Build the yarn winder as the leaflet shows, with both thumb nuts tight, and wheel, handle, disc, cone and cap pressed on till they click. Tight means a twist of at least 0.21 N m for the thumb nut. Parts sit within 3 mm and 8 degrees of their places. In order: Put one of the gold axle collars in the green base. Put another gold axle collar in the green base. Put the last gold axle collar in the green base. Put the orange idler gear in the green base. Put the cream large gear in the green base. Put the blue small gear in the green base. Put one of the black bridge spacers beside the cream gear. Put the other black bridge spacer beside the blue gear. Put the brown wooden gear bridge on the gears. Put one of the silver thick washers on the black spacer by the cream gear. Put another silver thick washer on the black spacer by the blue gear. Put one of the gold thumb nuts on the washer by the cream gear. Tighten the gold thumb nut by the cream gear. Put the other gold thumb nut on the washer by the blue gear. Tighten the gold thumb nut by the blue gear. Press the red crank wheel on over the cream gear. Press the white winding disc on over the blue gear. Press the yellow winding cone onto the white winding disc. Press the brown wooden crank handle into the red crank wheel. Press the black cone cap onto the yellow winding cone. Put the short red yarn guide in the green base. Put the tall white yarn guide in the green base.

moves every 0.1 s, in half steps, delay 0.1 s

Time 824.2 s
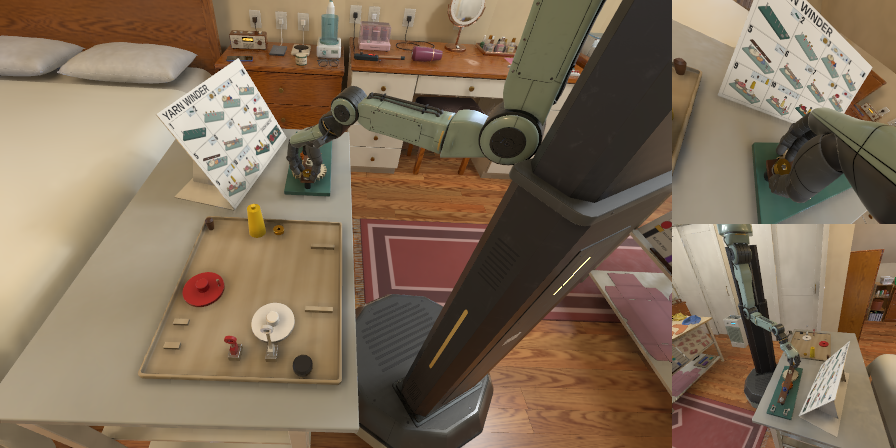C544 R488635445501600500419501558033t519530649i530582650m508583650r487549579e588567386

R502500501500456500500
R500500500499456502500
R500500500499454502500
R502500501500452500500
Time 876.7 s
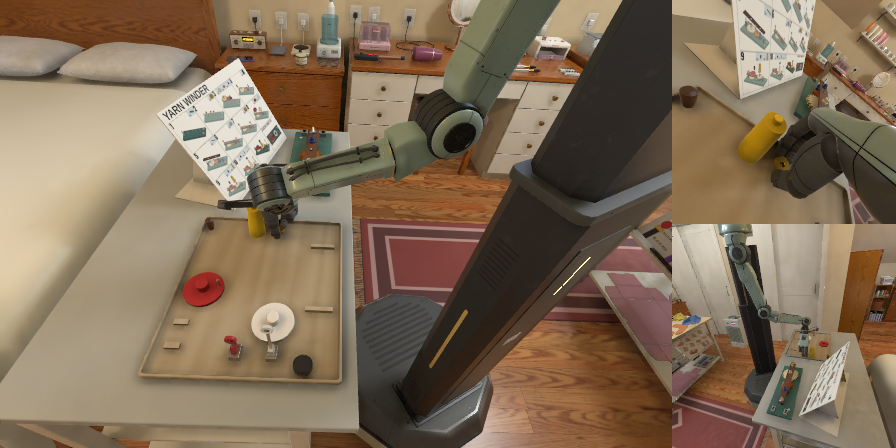C544 R473648399500600500504500600019t520538648i531575650m508577650r487548576e556564385

R502486501t502522493i499489496m500488495r500500497
R500478500r500500497
R500474500t502523492r500501497
R500472500t502524492i498489497m499488495r500501497
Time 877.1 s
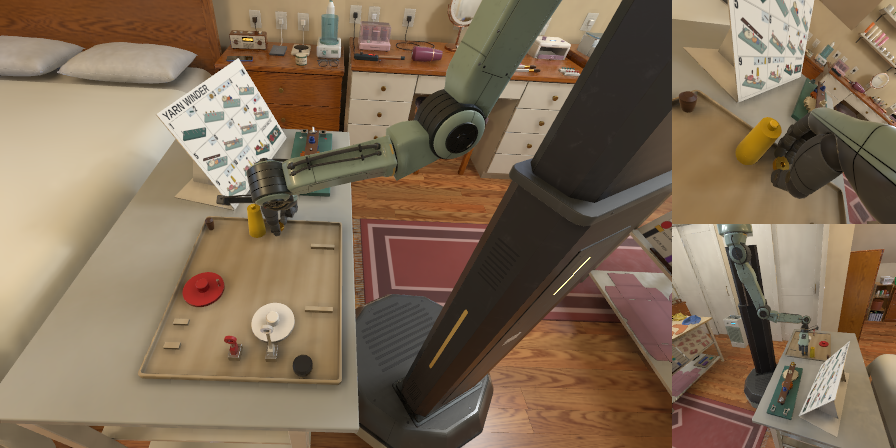C544 R472644399499600500503500600018t520538648i531574649m508576649r487548573e557564386

R502474501m499487495r500501497
R500484500t502525492r500501497
R500496500t502525491i498488496
Rt502526491m499486495r500501498
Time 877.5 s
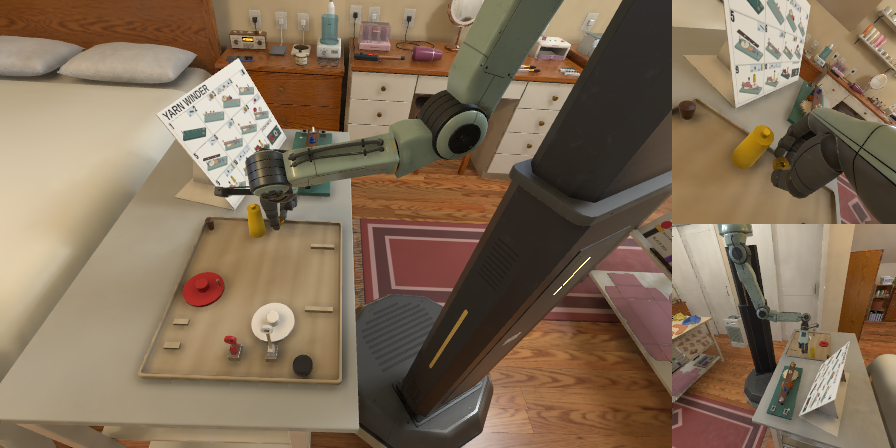C544 R473640399500600500504500600018t520538648i531574650m508576650r487550569e558565386

Rt502526490m499486494r500502499
R500498503t503527490i497487496m500485494
R503492515500494500500t503528490
R506486531500488500500i497486495
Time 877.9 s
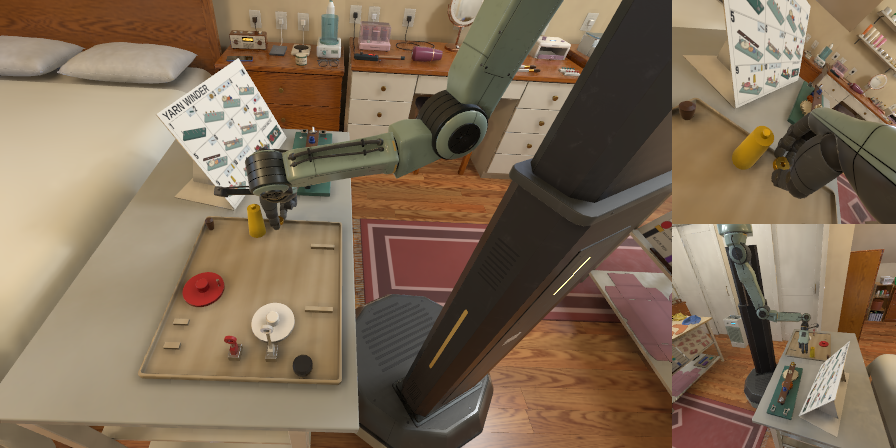C544 R473640399500600500503500600018t519538648i531574650m508576650r487552568e558565386

R507478548500482500500t503528489m499484493
R510472560500476500500t503529489
R513468573500470500500
R514464584502468501500
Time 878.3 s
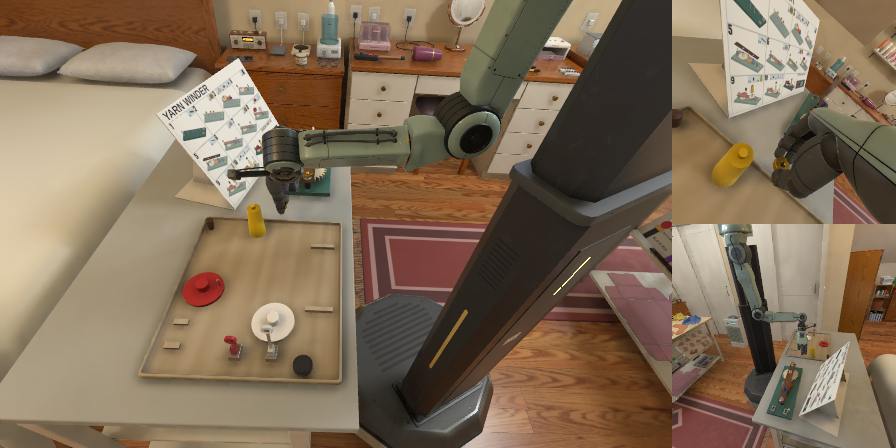C544 R474635411500600499487501599018t519538648i531574650m508576650r487552568e566566389

R515460588502466501500
R515460588502464501500
R515460588502464501500
R514460587503466500500
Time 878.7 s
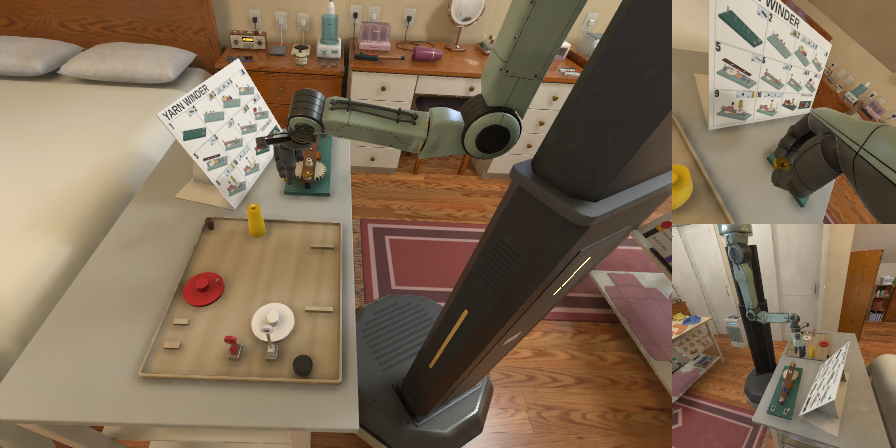C544 R478626430500600499461501592018t519538648i531574650m508576650r487552568e577567391

R513460588503468500500
R514462587502468501500
R514460584502466501500
R514460584502466501500
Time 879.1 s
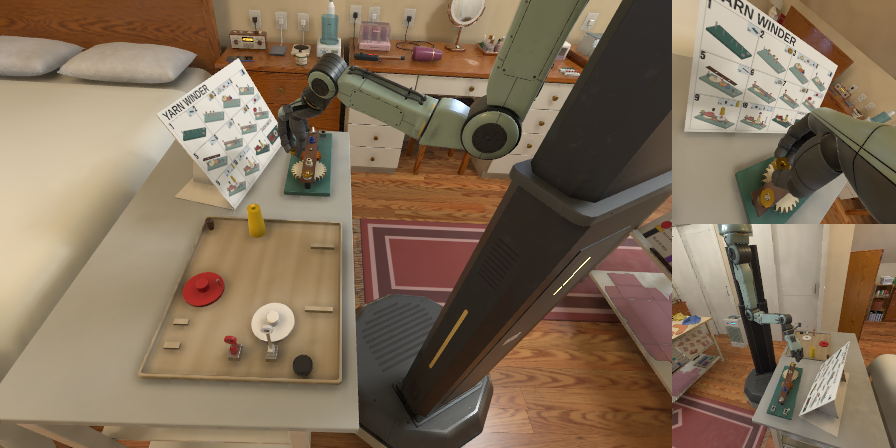C544 R481617449500600499438501579018t519538648i531574650m508576650r487552568e580567391

R514460587502466501500
R514460587503466500500
R513460588503466500500
R515462588503466500500
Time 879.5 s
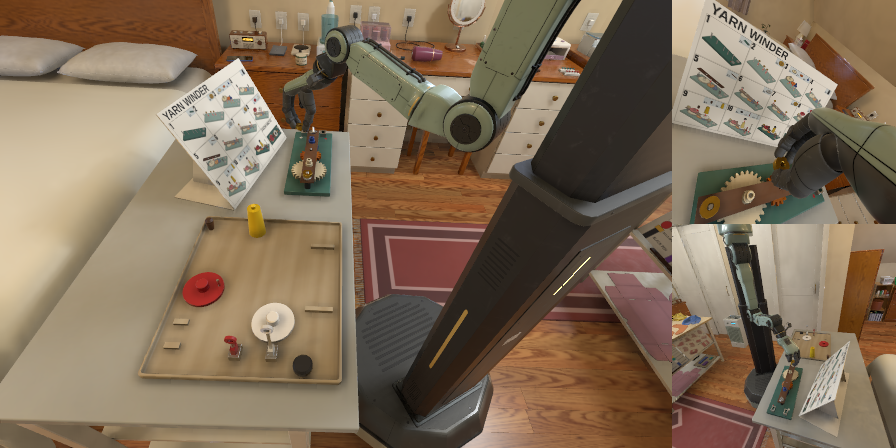C544 R484608469500600500420500560018t519538648i531574650m508576650r487552568e574567396

R515460588501466498500
R514458590501466498500
R514458590500466500500
R514460587500466500500
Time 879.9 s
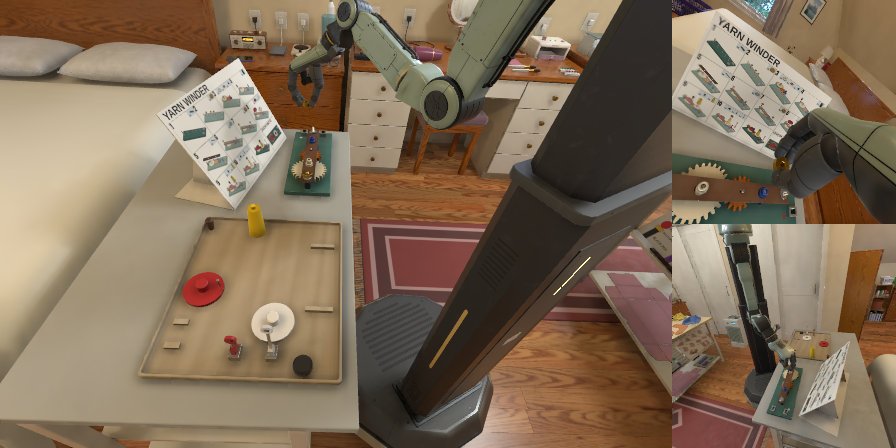C544 R487599489500600500407500536018t519538648i531574650m508576650r487552568e565564411

R514462584500466500500
R513464578500468500500
R512468567501474498500
R508474553501480498500
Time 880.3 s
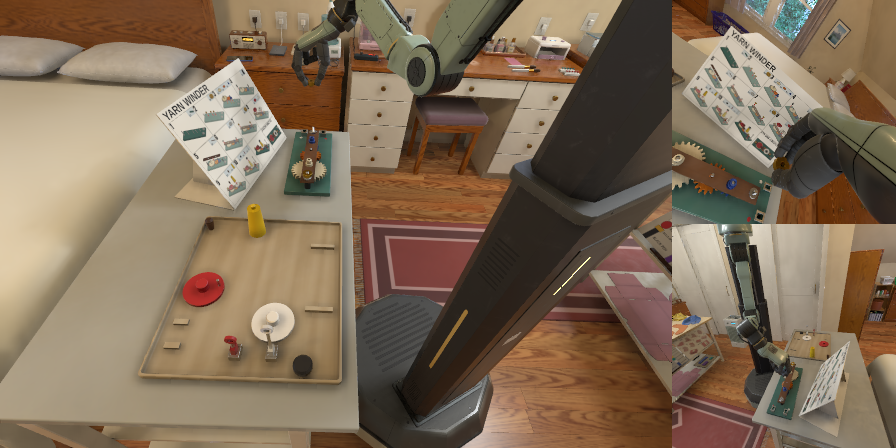C544 R490591507500600500401500511018t519538648i531574650m508576650r487552568e559556432

R503484531500488500500
R502492510
Rm499483492
R501500498
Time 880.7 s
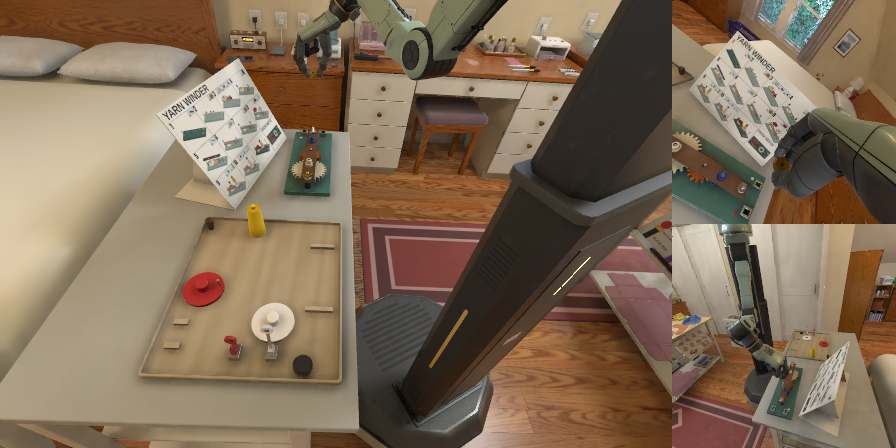C544 R491588512500600500400500504018t519538648i531574650m508576650r487552568e557551441

hold
R500506500
R500516500e499514502
R500526500e499530502
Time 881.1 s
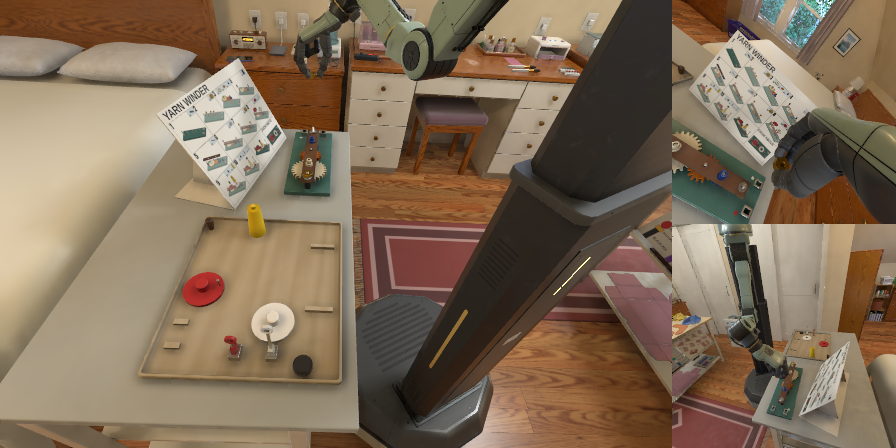C544 R491590512500600500400500504018t519538648i530574650m507576649r487552568e557551440

R500536500e499540502
R500546500e500542500
R500552500e500542500
R500544500e500540500
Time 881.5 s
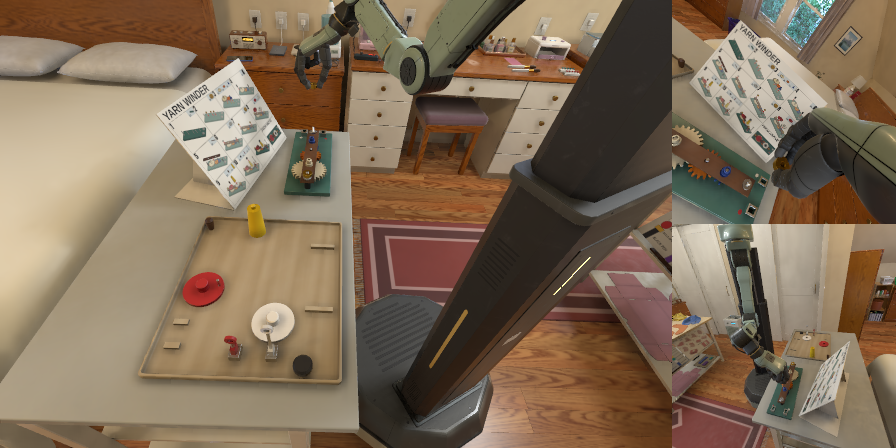C544 R491599512500600500400500504018t519538648i530574650m507576649r487552568e557559440

R500538500e499538502
R500538500e499538502
R500540500e500540500
R500538500e499540502
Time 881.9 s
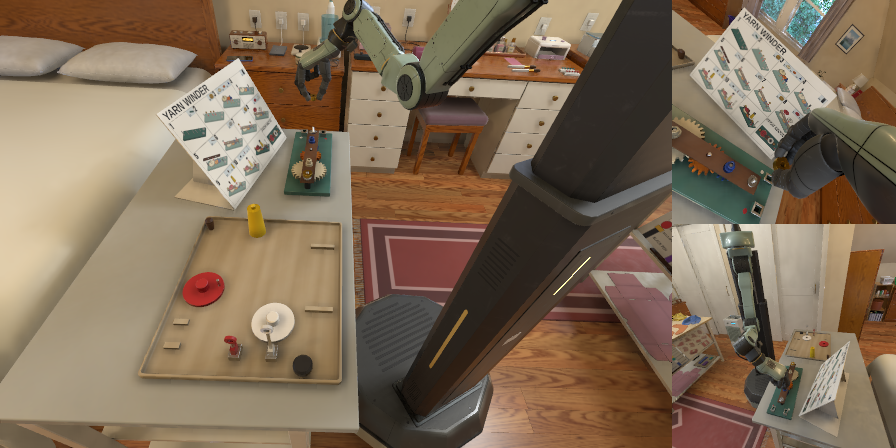C544 R491608512500600500400500504018t519538648i530574650m507576649r487552568e557568440

R500540500e499540502
R500540500e499540502
R500538497t502529489e499540502
R501536498e499540502
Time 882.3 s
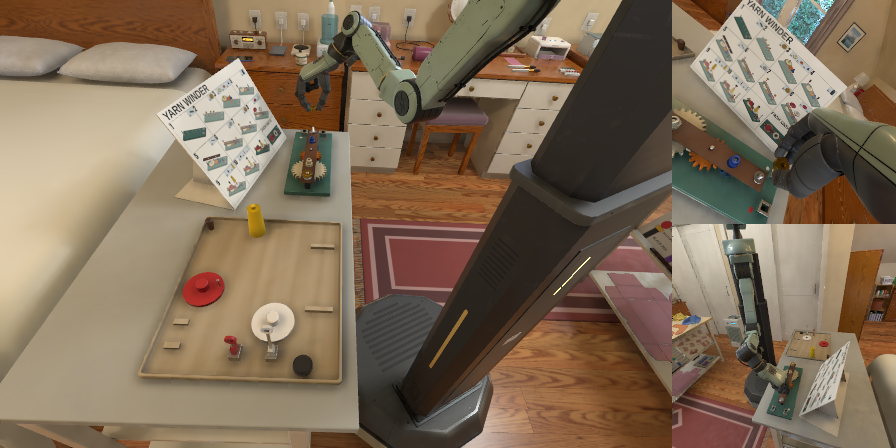C544 R491617512500600500400500504018t519538648i530574650m507576649r487552568e557577440

R500538500e499540502
R500540500e499540502
R500536500e499538502
R500526500e499536504
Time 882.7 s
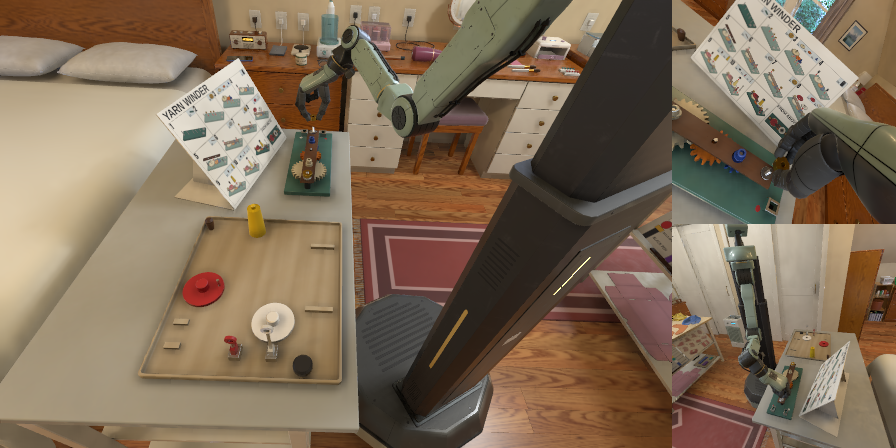C544 R491626512500600500400500504017t518538648i530574649m507576649r487552568e557586440

R500512500e499522504
hold
hold
hold
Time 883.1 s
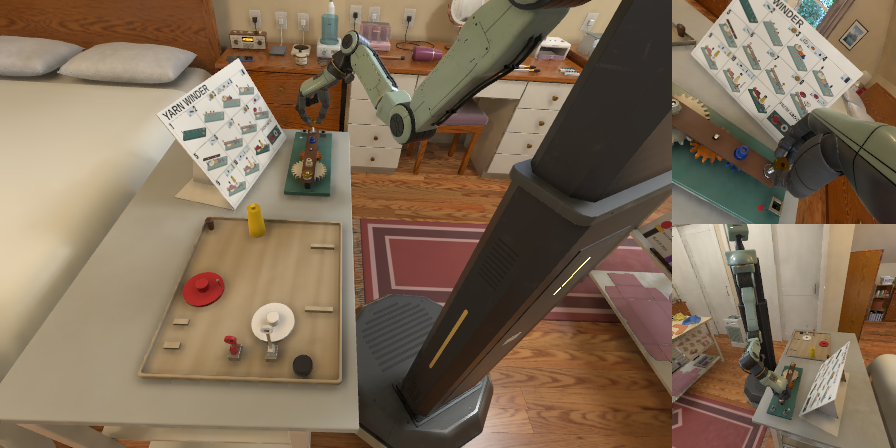C544 R491628512500600500400500504017t518538648i530574649m507576649r487552568e557591440

hold
R500504497
R501506496
R501506496
R500506497
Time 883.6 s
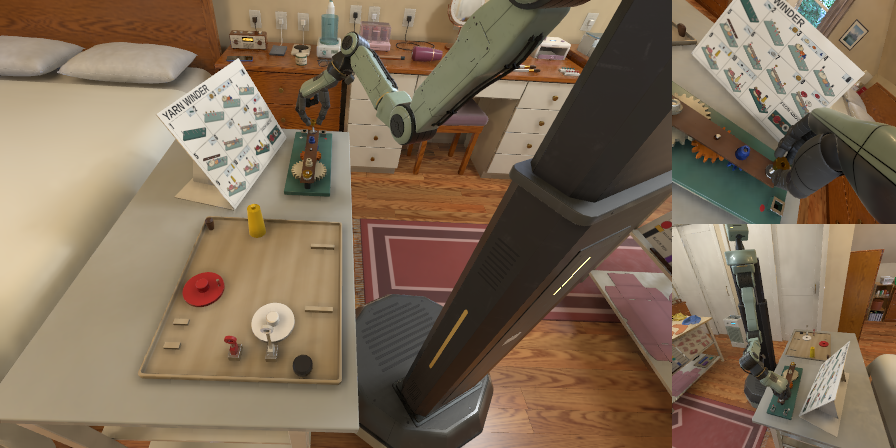C544 R491629512500600500400500504017t518538648i530574649m507576649r487552568e557591440

R500508500
R500510500
R500508500
R500508500
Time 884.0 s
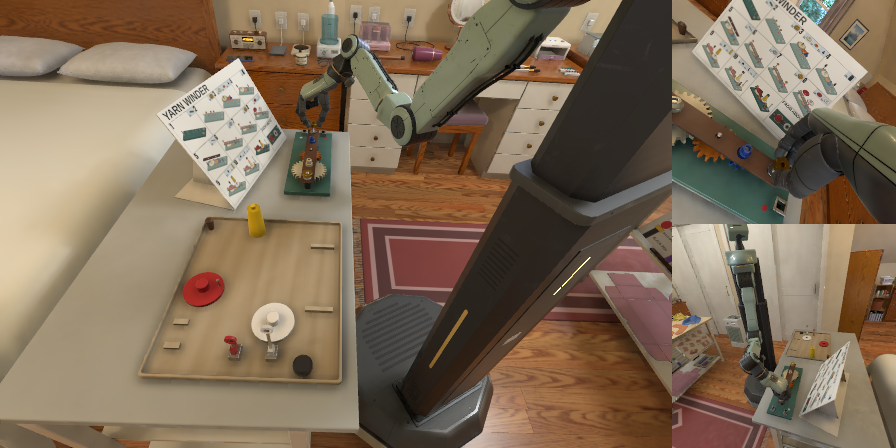C544 R491631511500600500400500504017t518538648i530574649m507576649r487552568e557592439

hold
hold
hold
R500508500
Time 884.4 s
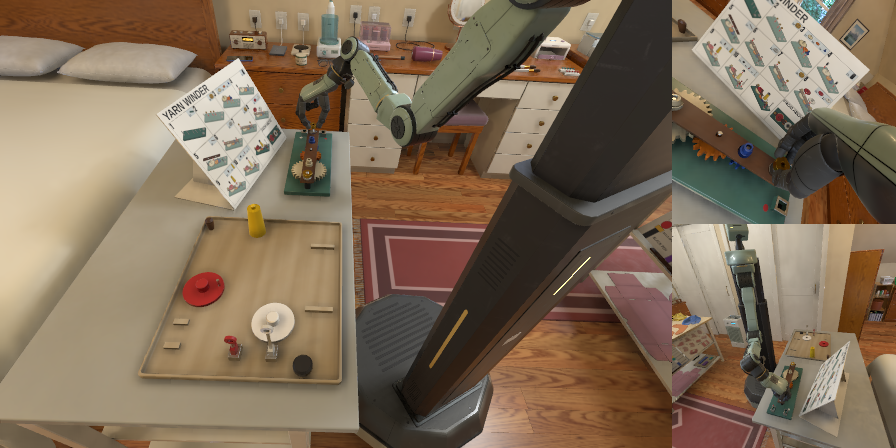C544 R491632512500600500400500504017t518538648i530574649m507576649r487552568e557592439

R500516500
R500512500
R501504498
hold
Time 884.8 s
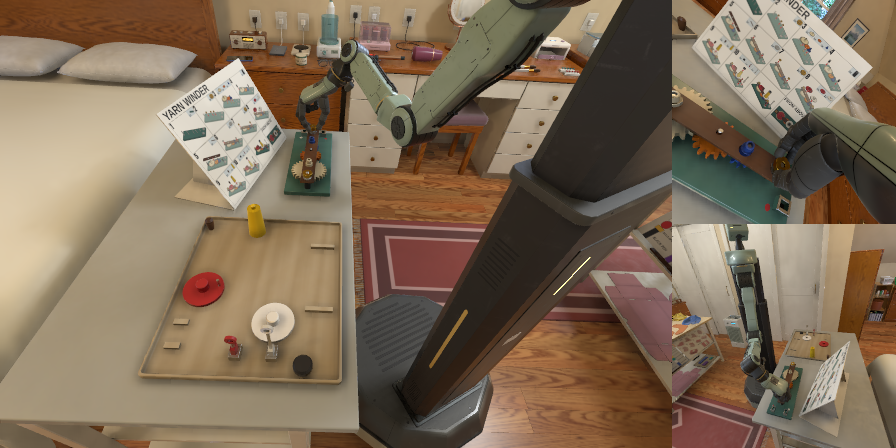C544 R491634512500600500400500504017t518538648i530573649m507576649r487552568e557592439

hold
R500504497498530499500t504527490
R498504499498560499500t504526491i498487496m500484493
R498502499500570500500
R498504499500570500500
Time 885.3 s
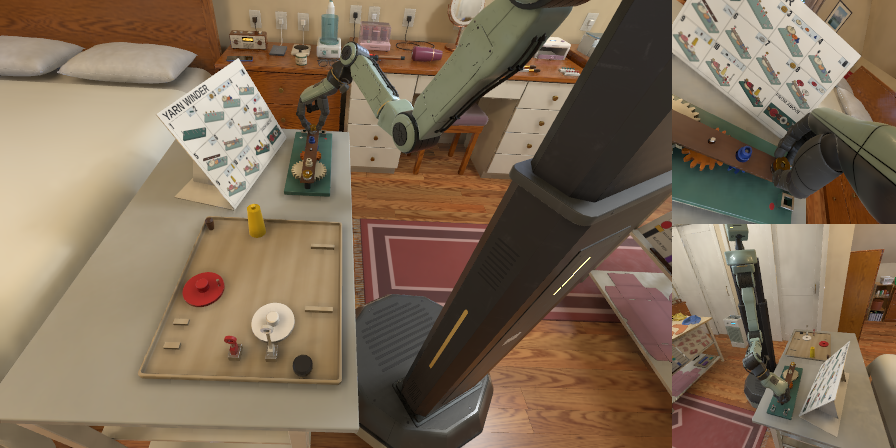C544 R491634512500600500403500526017t518538648i530573649m507576649r487552568e558595434

R498504499500568500500t504524492i498489496m500485493
R498504499500566500500t504523492i498490496
R498504499501566498500m500486494
R498504499501564498500t504523493
